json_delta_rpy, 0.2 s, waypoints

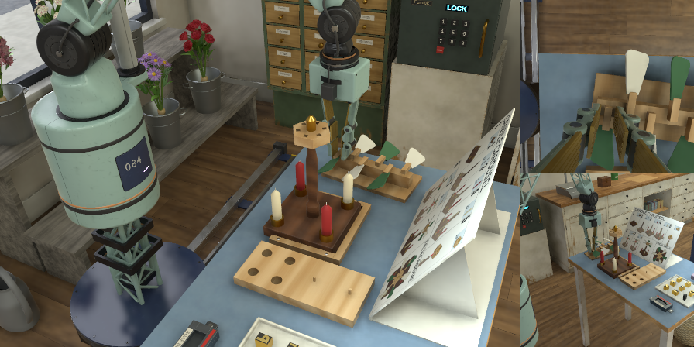R 669 197 911, 0 3 -100, 100 -9 0, 23. Camera 1117 -873 1666, -44 68 -58, 86 50 -7

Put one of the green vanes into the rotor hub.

{"arm": {"position": {"x": 0.0, "y": 0.0, "z": 0.6}, "grip": 0.00}}
